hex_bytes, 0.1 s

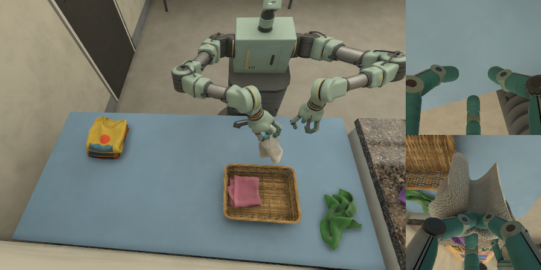R 214 775 427, 46 88 -10, 53 -18 83, 4, tips 0 -2 145, 1 7 146, -19 8 144. L 387 845 512, 0 100 0, -100 0 -10, 41, tips 0 29 147, 25 -14 147, -24 -14 147. Base. Camera 1835, -6 87 49, 100 7 0

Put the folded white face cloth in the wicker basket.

78C7D88158137F47F4BFF800800800800800800800800800800800800800800800B4E800800800800800800800800800800800800
